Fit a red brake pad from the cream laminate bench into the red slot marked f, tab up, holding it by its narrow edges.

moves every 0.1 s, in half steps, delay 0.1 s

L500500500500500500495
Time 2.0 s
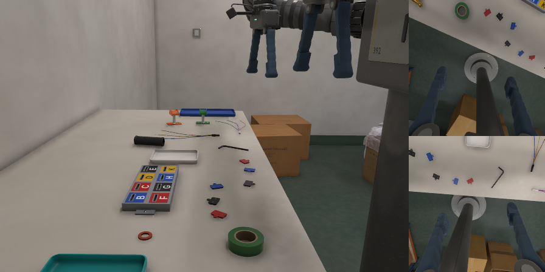C516 R541524491500600500476500597124e550474573 L555516410500600500475500597124e580476334

L494508498500498500500
L484518497500494500482
L464542493500486500500
L443566489500476500470
L424588483500468500500
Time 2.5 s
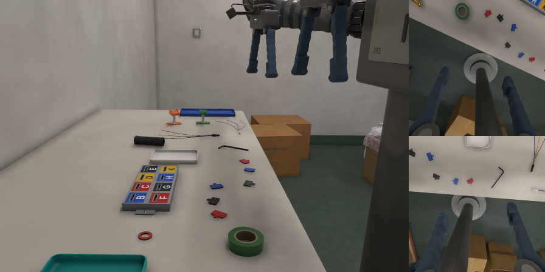C516 R541524491500600500476500597124e550474573 L553519410500600500473500596106e579477334

L412602479500464500486
L408608480499462502500
L406610479499462502486
L404610479499460502500
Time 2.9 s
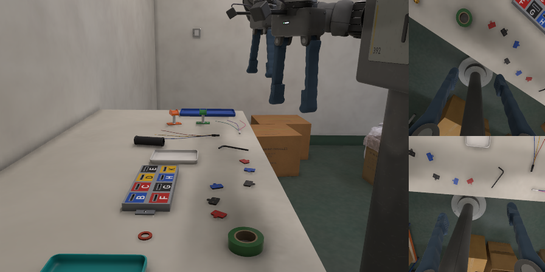C516 R541524491500600500476500597124e550474573 L541533407501600500456500590078e578485335

L404612479499460502486e483566522
L404612479499460502500
L404612479499460504491
L408612480499462504500
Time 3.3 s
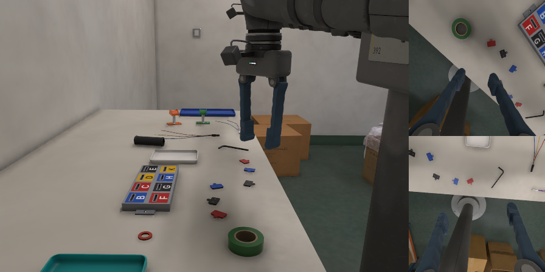C516 R541524491500600500476500597124e550474573 L525551404502600500438501578050e575494338

L414610482499464504500
L425608485499470502500
L439602487499476502500
L455586490499482502500
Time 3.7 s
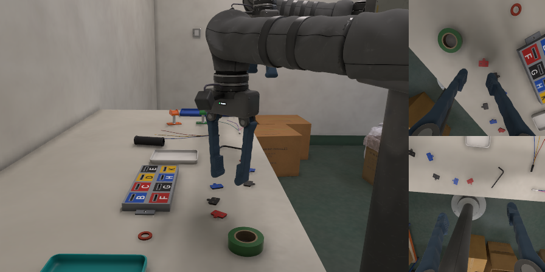C516 R541524491500600500476500597124e550474573 L512568401501600500423501564041e572503343

L469566492499486504500
L480542496
L490522499e503520505
hold
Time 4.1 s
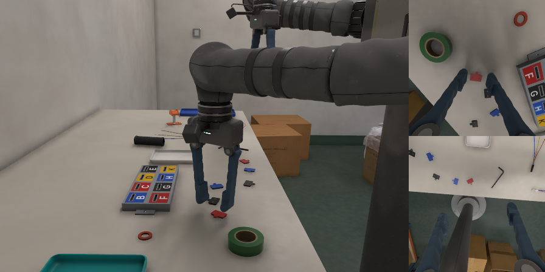C516 R541524491500600500476500597124e550474573 L506580399501600500418501557041e570509347

hold
hold
hold
L502508501
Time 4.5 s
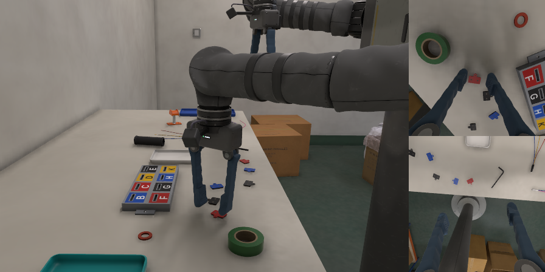C516 R541524491500600500476500597124e550474573 L505581399500600500418500557041e570511348

L504518501502500501500
L506528502
L505532504
L503528503
